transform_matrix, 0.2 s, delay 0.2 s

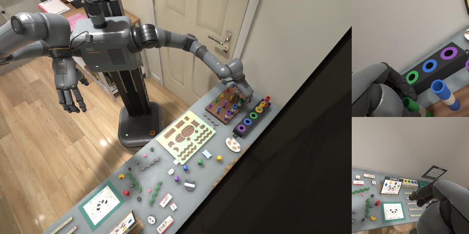R 498 2 461, 0 0 -100, 100 0 0, 96, tips 17 -13 122, 29 106 123, 6 107 125, -18 107 121. L 319 722 89, 1 0 -100, -70 -72 -1, 16, tips 17 -31 123, 25 -63 125, 6 -63 124, -13 -40 64. Base. Camera 935 311 967, -53 2 -85, 8 100 -3
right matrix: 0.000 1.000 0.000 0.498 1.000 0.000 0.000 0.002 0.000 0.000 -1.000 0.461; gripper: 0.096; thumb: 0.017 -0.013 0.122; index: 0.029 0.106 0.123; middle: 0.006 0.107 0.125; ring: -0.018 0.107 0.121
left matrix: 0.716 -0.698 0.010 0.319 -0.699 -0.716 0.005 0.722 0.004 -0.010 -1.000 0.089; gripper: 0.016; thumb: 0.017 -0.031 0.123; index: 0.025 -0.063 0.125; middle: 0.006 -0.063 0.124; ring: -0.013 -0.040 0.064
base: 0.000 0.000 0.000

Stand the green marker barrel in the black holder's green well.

right matrix: 0.001 1.000 0.000 0.498 1.000 -0.001 0.000 0.002 0.000 0.000 -1.000 0.462
left matrix: 0.716 -0.698 0.027 0.327 -0.698 -0.715 0.026 0.727 0.001 -0.037 -0.999 0.135; gripper: 0.000; thumb: 0.017 -0.035 0.122; index: 0.025 -0.061 0.124; middle: 0.006 -0.061 0.124; ring: -0.013 -0.041 0.062
